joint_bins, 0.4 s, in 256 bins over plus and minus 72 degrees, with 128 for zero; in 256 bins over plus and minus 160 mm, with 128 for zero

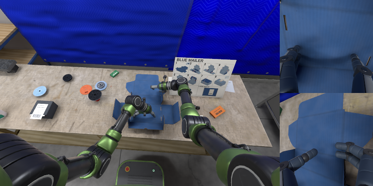R joints 3 29 48 67 -77 57, 681 -96 948, 35 39 -85, 14 -92 -36, 40, tips 0 -29 129, 12 28 131, -12 28 130. L joints -23 5 86 36 -74 107, 468 -10 916, 5 1 -100, 0 -100 -1, 126, tips 0 74 146, 12 -74 146, -12 -74 146. Torso joints 800. Base. Head 3 57. Camera 97 4 1793, 54 3 -84, 5 -100 0

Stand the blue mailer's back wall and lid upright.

129 121 140 127 126 131 81 128 128 128 128 128 128 128 128 128 128 128 128 128 128 128 254 128 129 128 128 128 128 128 128 128 128 128 128 128 128 128
